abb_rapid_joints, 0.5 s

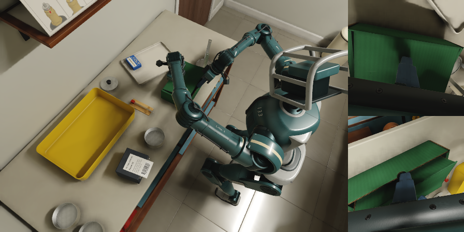R joints 93 41 -85 121 78 -69 84, 439 -52 95, 34 36 -87, -5 93 37, 0. L joints 107 8 -108 62 -59 72 51, 558 -18 99, 2 -27 -96, 5 -96 27, 0. Torso joints 242. Base. Camera 199 660 1071, 22 -43 -88, -84 -54 5
T_ROB_R: MoveAbsJ [92.7,41.2,-85.5,120.9,77.9,-69.5,83.6], vmax, fine, tool0;
T_ROB_R: g_MoveTo 0.0;
T_ROB_L: MoveAbsJ [106.5,8.3,-107.8,62.0,-58.9,72.3,51.4], vmax, fine, tool0;
T_ROB_L: g_MoveTo 0.0;
Set_torso [241.9];
Set_base [0.0,0.0,0.0];

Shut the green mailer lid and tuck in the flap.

T_ROB_R: MoveAbsJ [98.0,47.4,-82.4,124.2,85.7,-72.2,80.8], vmax, fine, tool0;
T_ROB_R: g_MoveTo 0.3;
T_ROB_L: MoveAbsJ [105.1,8.4,-108.6,62.9,-59.5,71.1,51.8], vmax, fine, tool0;
T_ROB_L: g_MoveTo 0.1;
Set_torso [240.7];
Set_base [0.1,0.0,0.0];
